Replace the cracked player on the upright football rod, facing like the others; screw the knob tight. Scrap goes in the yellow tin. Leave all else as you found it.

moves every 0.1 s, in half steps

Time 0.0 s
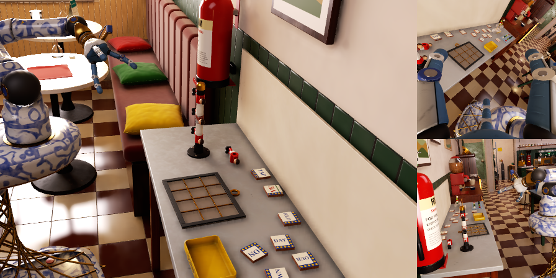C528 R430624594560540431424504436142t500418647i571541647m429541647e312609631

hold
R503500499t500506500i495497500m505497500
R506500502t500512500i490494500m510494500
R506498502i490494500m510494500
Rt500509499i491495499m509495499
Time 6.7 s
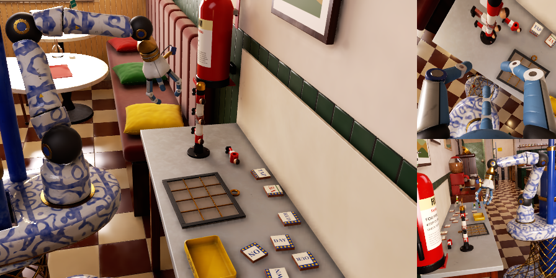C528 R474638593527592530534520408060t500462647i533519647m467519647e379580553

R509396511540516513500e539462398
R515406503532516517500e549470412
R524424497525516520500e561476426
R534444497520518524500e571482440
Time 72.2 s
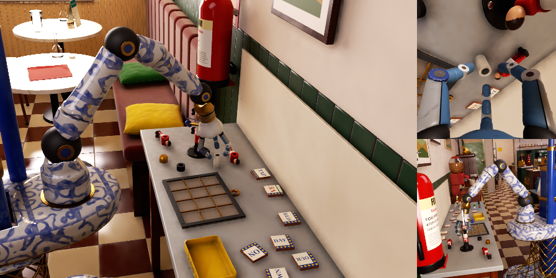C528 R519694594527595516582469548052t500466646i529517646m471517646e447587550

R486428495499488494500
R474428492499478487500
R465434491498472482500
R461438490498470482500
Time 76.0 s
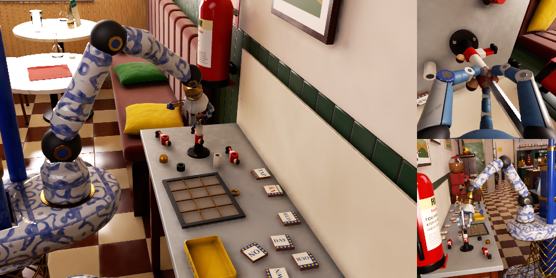C528 R502675618512585552525447581028t500479645i518508644m478512646e440581541

R500476500m515492494
R500454500
R498436499498500499500t500504498i492500497m514493494
R499428502496500499500t500503499i494501498m512494495
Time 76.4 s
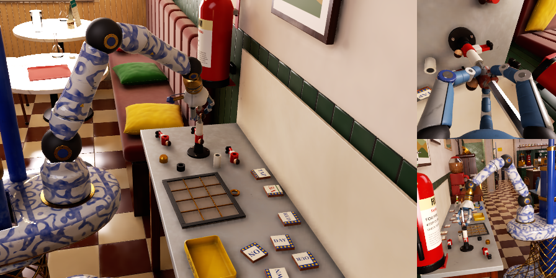C528 R502667618512585551525448582027t500480645i517507645m478512647e436579540

R499428504485500504500
R498430506473500508500
R500434507465498508500t500504498i492501497m514494494
R500432507465500508500t500505498i491500497m516494494
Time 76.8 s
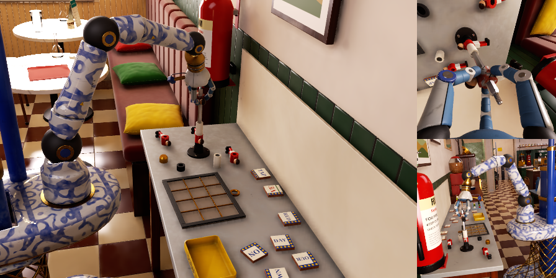C528 R502653619508593537526463589027t500480645i517507644m477511647e435580544

R499428504474500506500t500506498i490500497m517493493
R498424503483500503500
R497418501i490500496m518494492
R499420494497502501500t500503499i489499496m517493493
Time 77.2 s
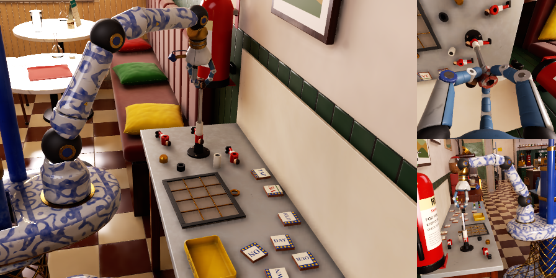C528 R501637619506597524527476593025t500482644i517507645m478512646e438582549

R505446475501514498500i488500495
R507476454503526495500
R508500440505534493500
R507514434505538493500i488501495m516493493
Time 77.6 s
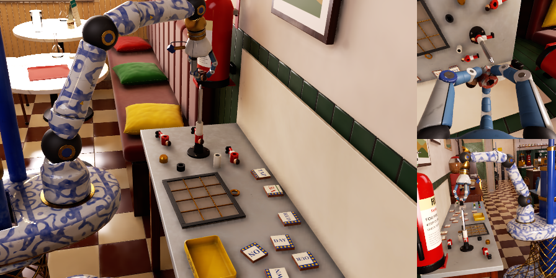C528 R503630611512596524541473587025t500482644i517507645m479512646e432579545

R508522435502538494500
R507520434502538494500i487501495
R508520435503538492500
R507520434505540493500
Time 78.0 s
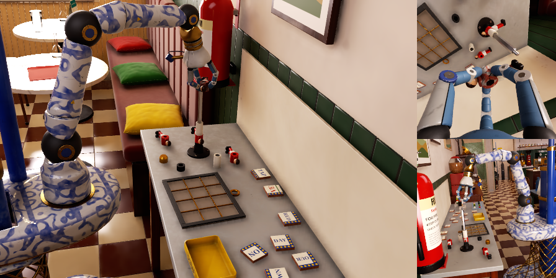C528 R505635597523595521562468572025t500482644i517507645m478512646e423575538

R508520435505540493500t500502499i487502495
R508522435502538494500
R510522434502538494500
R507522434505538493500
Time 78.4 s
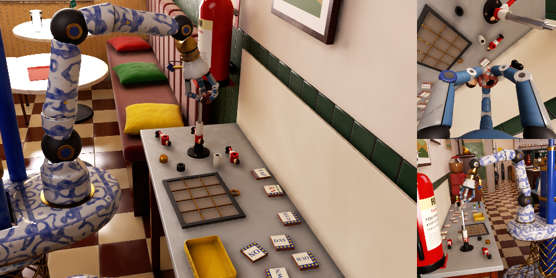C528 R507639583533593516578463551025t500482644i517508645m478512647e416573533

R508520432506538495500
R510520434508538496500
R510520434511538498500
R511520432513536499500t500501499
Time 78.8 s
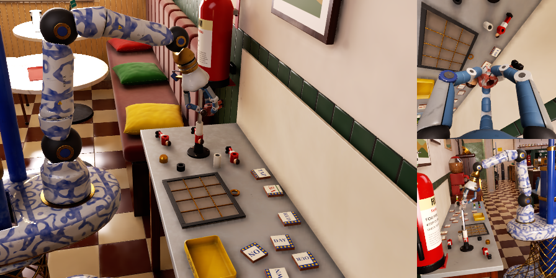C528 R509644569540591512587458526025t500482644i517508645m478512647e411572529

R509522431513536499500
R511522432514536497500i487502495
R508522432513536499500
R508524432513538502500m517494493
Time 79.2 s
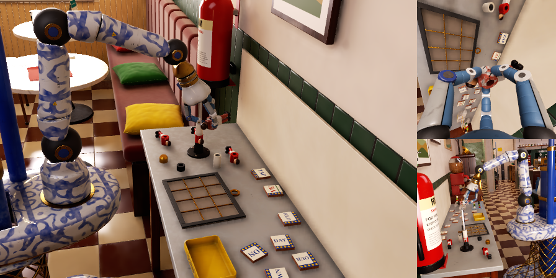C528 R511649555543590510590456498025t500482644i517507645m478511646e408572527

R507526434513538502500
R507526434513536502500t500501500
R505526433512536504500
R504528435513536506500
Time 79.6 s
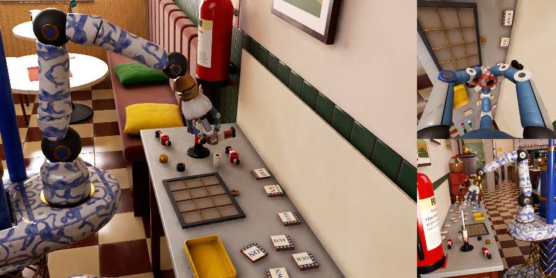C528 R512654541544590507587460470025t500482644i517507645m478511646e409572526

R504530435512536508500
R503532436512536508500
R501532435510536507500
R501530435510536507500
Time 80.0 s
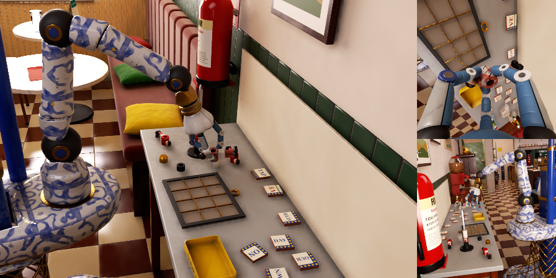C528 R513661527540591504577468445025t500482644i517507645m478511646e413572526

R503530436510538507500
R503530436509538508500
R502530438506538509500
R502530438502538508500m518495492
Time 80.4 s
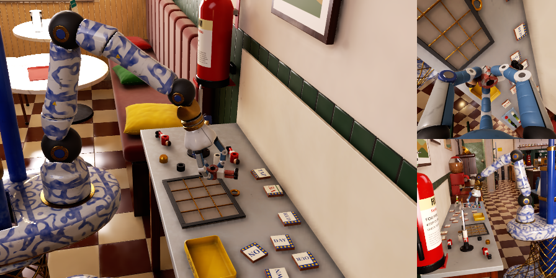C528 R513668514535594500561477424025t500482644i517507645m478511646e419573526

R502530441499538509500
R504530442498538510500
R504530442498538510500
R502530441495536511500t499500500
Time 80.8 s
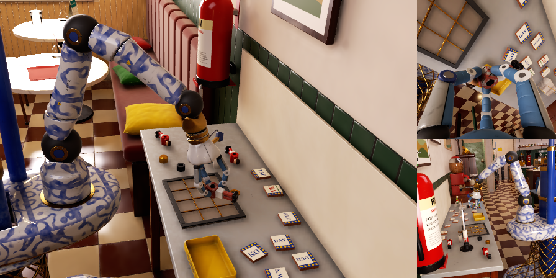C528 R514674501527596491540480410025t500482644i517508645m479512646e428575526

R502528441495536511500
R504528442496538509500
R504530442496538509500
R501530442496538509500
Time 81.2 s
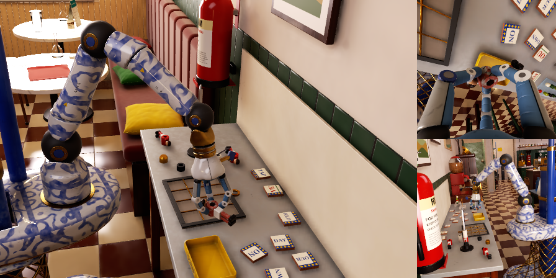C528 R514681489516597482516480403026t500482644i517508645m479512646e439579527

R504530442496538509500
R504528442496536509500
R504528442496536509500
R502526445496534509500
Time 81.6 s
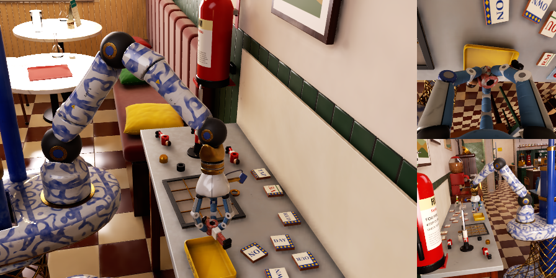C528 R514687476503597477491478403026t500482644i517508645m479512646e451586526

R502522458497526508500t499500500e540530484
R501514471499518504500t499500500
R500506486499510502500t499500500
R501502496t499500500
